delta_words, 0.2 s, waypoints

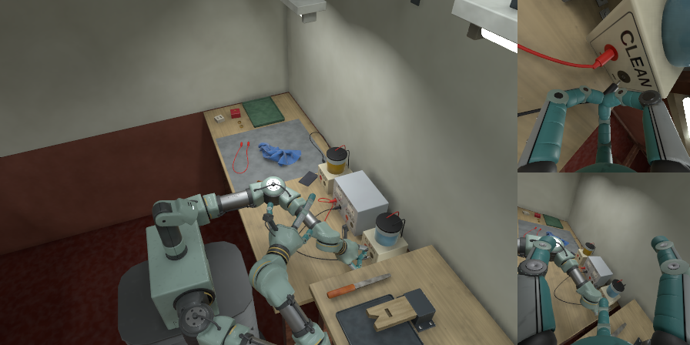R 48 801 706, 36 7 93, 93 1 -36, 142, tips 0 -82 147, 71 41 147, -71 41 147. L 303 1241 837, 60 78 17, 75 -62 21, 1, tips 0 7 130, 9 -3 133, -9 -4 133. Base. Camera 1285, -5 67 74, 100 8 0

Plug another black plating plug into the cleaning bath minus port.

R right 0 tipaway 0 L right 5 down 1 away 2 tipleft 1 close 1t500497498i491503494m509503494 B500500500
